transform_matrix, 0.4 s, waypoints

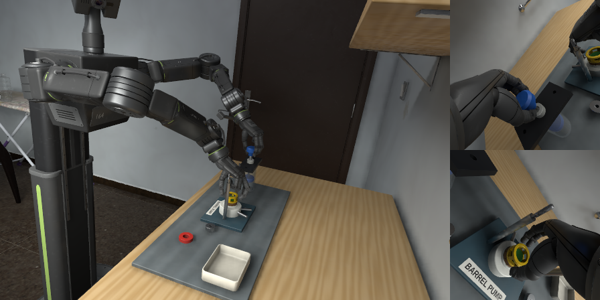R 570 -4 82, 2 -14 -99, 99 13 0, 47, tips 13 10 104, 20 68 105, 5 69 105, -9 34 55, -18 33 49. L 571 185 163, 12 -4 -99, -93 34 -13, 19, tips 13 -22 104, 20 -56 106, 5 -52 105, -8 -35 47, -18 -35 42. Base. Camera 803 -817 503, -30 90 -32, 93 34 10
right matrix: -0.133 0.991 0.021 0.570 0.981 0.135 -0.142 -0.004 -0.144 0.002 -0.990 0.082; gripper: 0.047; thumb: 0.013 0.010 0.104; index: 0.020 0.068 0.105; middle: 0.005 0.069 0.105; ring: -0.009 0.034 0.055; little: -0.018 0.033 0.049
left matrix: -0.341 -0.932 0.123 0.571 -0.940 0.339 -0.044 0.185 -0.001 -0.131 -0.991 0.163; gripper: 0.019; thumb: 0.013 -0.022 0.104; index: 0.020 -0.056 0.106; middle: 0.005 -0.052 0.105; ring: -0.008 -0.035 0.047; little: -0.018 -0.035 0.042
base: 0.000 0.000 0.000

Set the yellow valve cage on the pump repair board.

right matrix: -0.134 0.991 0.016 0.570 0.981 0.135 -0.137 -0.005 -0.137 -0.003 -0.991 0.082; gripper: 0.033; thumb: 0.013 0.017 0.104; index: 0.020 0.060 0.105; middle: 0.005 0.062 0.105; little: -0.018 0.033 0.048
left matrix: -0.341 -0.932 0.121 0.570 -0.940 0.338 -0.039 0.186 -0.005 -0.127 -0.992 0.164; gripper: 0.004; thumb: 0.014 -0.033 0.102; index: 0.019 -0.047 0.103; middle: 0.005 -0.048 0.103; ring: -0.009 -0.036 0.047
base: 0.000 0.000 -0.001
